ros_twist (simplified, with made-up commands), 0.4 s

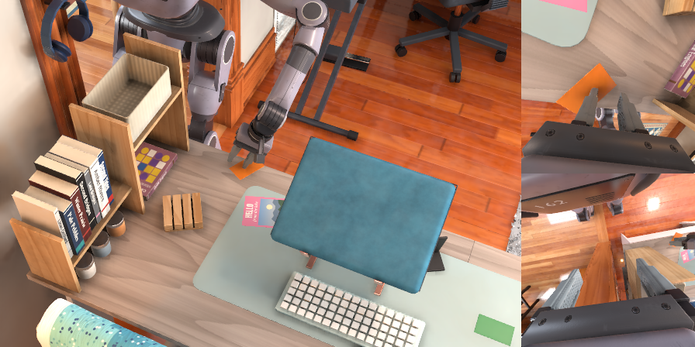R 275 46 476, 0 0 -100, 0 100 0, 94. L 393 452 24, 12 -41 -90, 23 -87 43, 36. Camera 1550 1022 1510, -59 -25 -77, -42 91 2

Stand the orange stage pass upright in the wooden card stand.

right_twist: {linear: {x: 0.000, y: 0.000, z: 0.000}, angular: {x: 0.00, y: 0.00, z: 0.00}}
right_gripper: {position: 0.094}
left_twist: {linear: {x: -0.011, y: 0.002, z: 0.000}, angular: {x: -0.01, y: -0.01, z: 0.17}}
left_gripper: {position: 0.036}
